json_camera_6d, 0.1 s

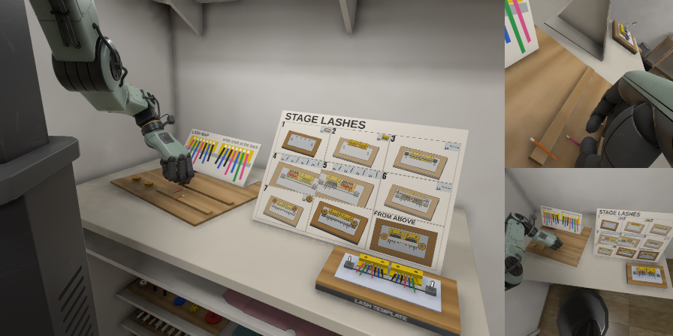R -222 49 943, 1 95 30, 78 19 -60, 0, tips 22 42 129, 25 70 131, 7 52 90, -13 48 79. Base. Camera 384, 3 -95 -32
{"arm": {"position": [-0.222, 0.049, 0.943], "rotation": [0.630, -0.241, 0.738, 0.777, 0.186, -0.602], "gripper": 0.000, "thumb": [0.022, 0.042, 0.129], "index": [0.025, 0.070, 0.131], "middle": [0.007, 0.052, 0.090], "ring": [-0.013, 0.048, 0.079]}, "base": [0.000, 0.000, 0.000]}

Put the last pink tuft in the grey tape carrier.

{"arm": {"position": [-0.223, 0.054, 0.942], "rotation": [0.650, -0.228, 0.725, 0.760, 0.195, -0.620], "gripper": 0.000, "thumb": [0.022, 0.043, 0.129], "index": [0.024, 0.070, 0.131], "middle": [0.008, 0.052, 0.089], "ring": [-0.013, 0.048, 0.079]}, "base": [0.000, 0.000, 0.000]}
